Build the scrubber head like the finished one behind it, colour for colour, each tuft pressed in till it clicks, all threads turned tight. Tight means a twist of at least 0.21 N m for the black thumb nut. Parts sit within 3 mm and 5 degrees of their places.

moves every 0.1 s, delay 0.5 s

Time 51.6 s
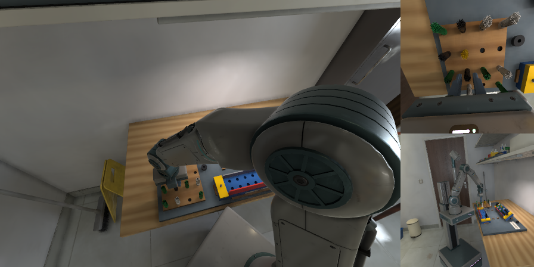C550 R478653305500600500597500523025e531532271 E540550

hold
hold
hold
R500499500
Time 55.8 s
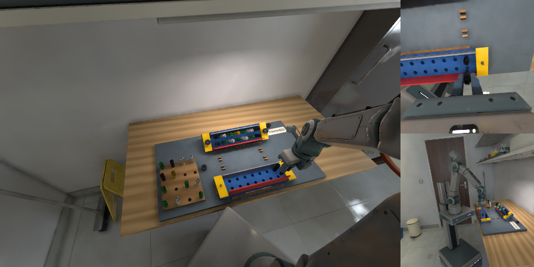C550 R590645319500600500597500523016e565525260 E540550

R500516500
R500512500
R500511500
R500506500
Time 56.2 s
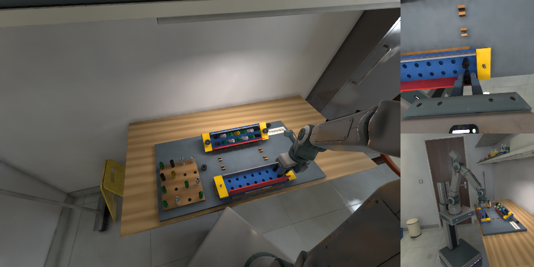C550 R590650319500600500597500523016e567526264 E540550

R500501500
R500500500
hold
hold
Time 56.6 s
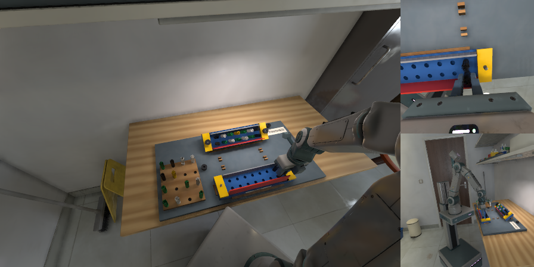C550 R590652319500600501597500523016e568527266 E540550

R500500500499500500510
R500500500499500500509
hold
hold
R500495500
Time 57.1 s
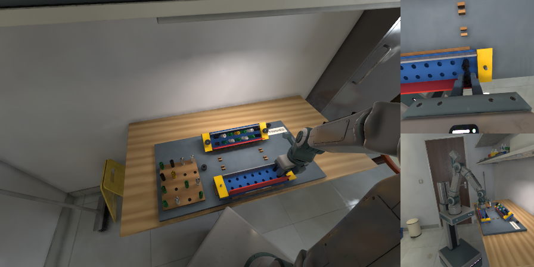C550 R590652319500600501597500523016e567527265 E540550

R500487500
R499479500
R496476499
R485480499
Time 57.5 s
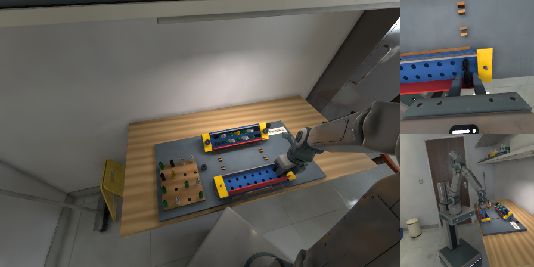C550 R590652319500600500597500523025e567527265 E540550

R469487498
R455494496
R447498495
R445501495
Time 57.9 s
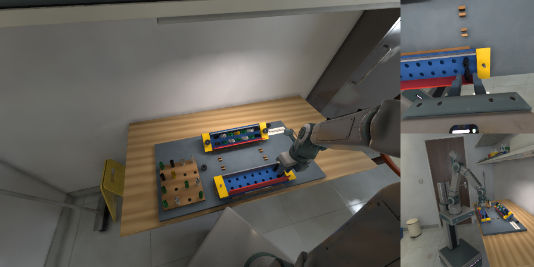C550 R589645319500600500597500523025e565525260 E540550

R444502495
R444502494
R444502495
R444503495
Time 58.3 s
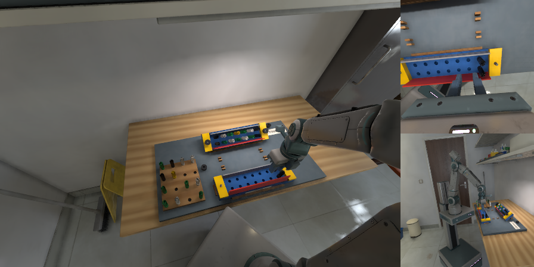C550 R571641317500600500597500523025e560523254 E540550

R444504495
R444504495
R445503495
R445503495
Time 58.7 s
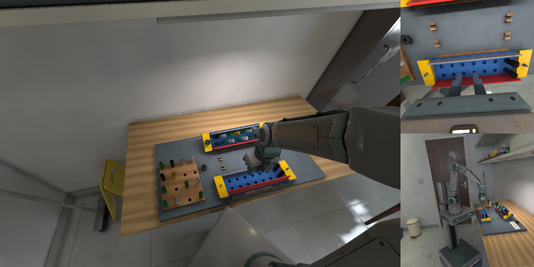C550 R551642316501600500597499523025e555522252 E540550

R444503495
R447503495
R453503496
R464502497
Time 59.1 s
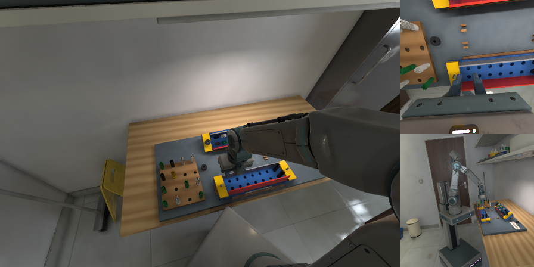C550 R529644313501600500597500523025e550523255 E540550

R476501498
R487501499
hold
R499500500
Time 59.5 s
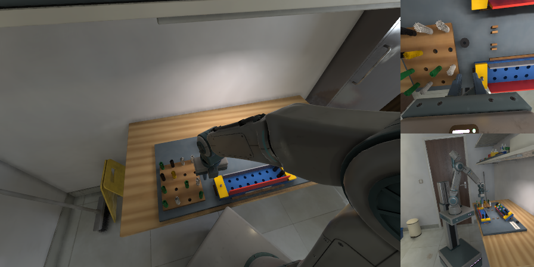C550 R506645311500600499597500523025e545525260 E540550

hold
hold
R500509500
R500517500e491504509
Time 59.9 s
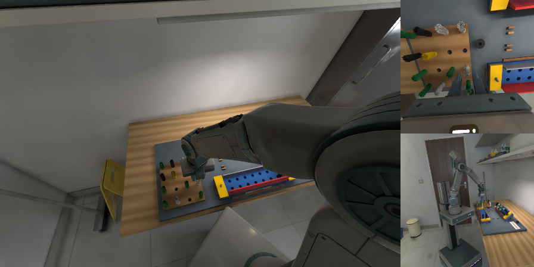C550 R501645311500600499597500523025e542526262 E540550

R500521500e490506512
R500517500
R500511500
R500505500
R500501500501499500500
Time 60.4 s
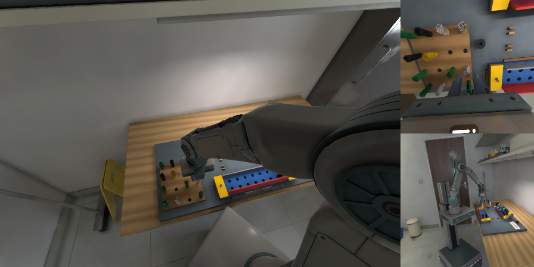C550 R501647311500600500597500523025e541527264 E540550

hold
R500500500500500500475
hold
hold
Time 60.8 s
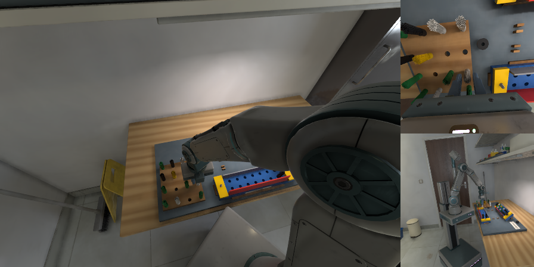C550 R501654311500600499597500523025e539528267 E540550

hold
R500496500
R501487500
R507478501
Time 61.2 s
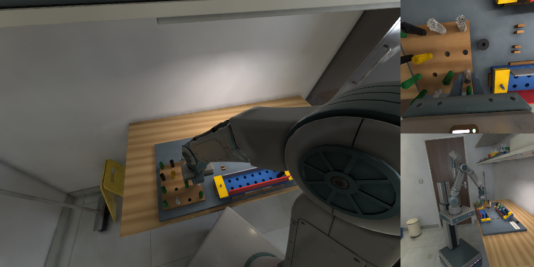C550 R501654311500600500597500523017e539528267 E540550

R517471502
R530471505
R542475507
R550482508
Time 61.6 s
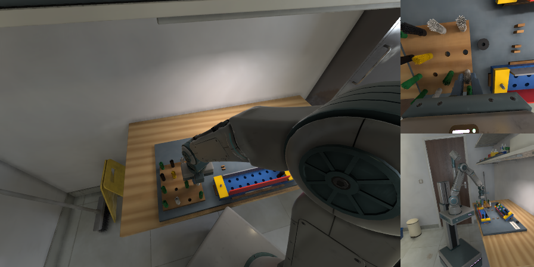C550 R501652311500600500597500523016e539527266 E540550

R553487509
R554490509
R554492510
R555494509
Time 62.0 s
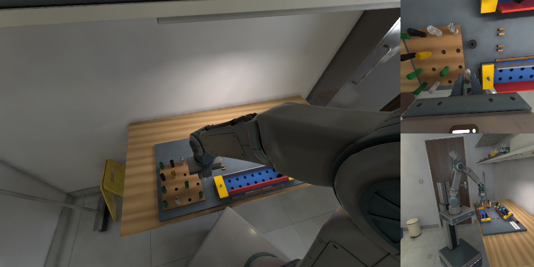C550 R511641313500600500597500523016e546524256 E540550

R555496509
R555497509
R555498510
R555500510
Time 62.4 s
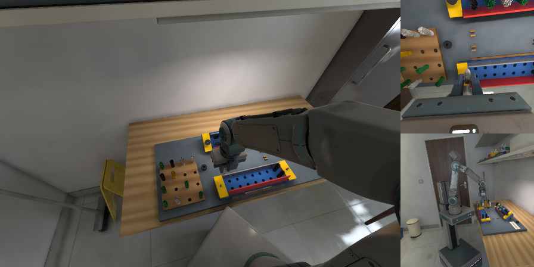C550 R533636317500600500597500523016e551522251 E540550

R554503510
R550507508
R543512507
R531514505
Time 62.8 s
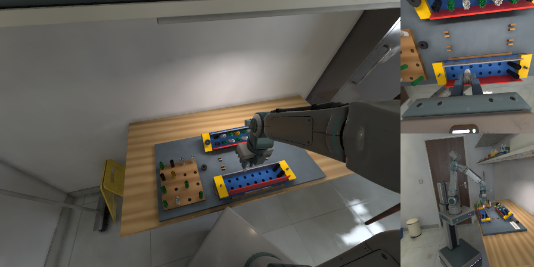C550 R555635320500600500597500523016e555522251 E540550

R517514504
R506510501
R501506500
R500503500
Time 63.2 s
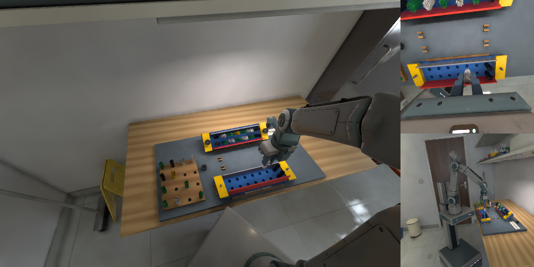C550 R576638324500600500597500523016e560523257 E540550

hold
R500500500
hold
hold
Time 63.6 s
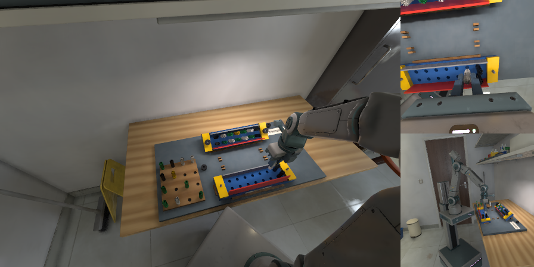C550 R579642325500600500597500523016e562525261 E540550

R500507500
R499513499
R499516499
R499514499
R500513500
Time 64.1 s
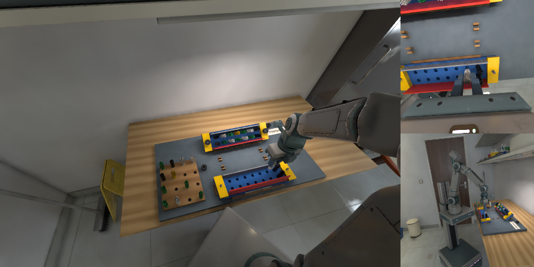C550 R579642325500600500597500523016e562525261 E540550

R500513500
R500515500
R500516500
R500512500
